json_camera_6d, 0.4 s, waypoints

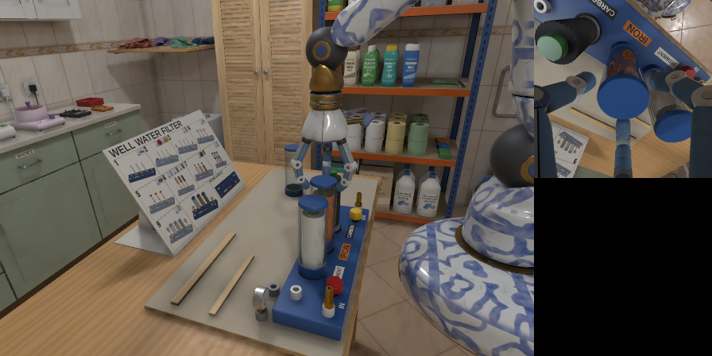R 118 3 694, 5 91 40, -27 40 -88, 62, tips 0 -40 146, 34 19 146, -34 20 147. Base. Camera 1308, -4 -91 -41
{"arm": {"position": [0.118, 0.003, 0.694], "rotation": [0.962, 0.063, -0.266, -0.269, 0.401, -0.876], "gripper": 0.062, "thumb": [0.000, -0.040, 0.146], "index": [0.034, 0.019, 0.146], "middle": [-0.034, 0.020, 0.147]}, "base": [0.000, 0.000, 0.000]}

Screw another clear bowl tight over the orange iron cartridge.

{"arm": {"position": [0.118, 0.005, 0.695], "rotation": [0.842, -0.261, 0.473, 0.537, 0.317, -0.782], "gripper": 0.057, "thumb": [0.000, -0.036, 0.146], "index": [0.031, 0.018, 0.146], "middle": [-0.030, 0.017, 0.147]}, "base": [0.000, 0.000, 0.000]}
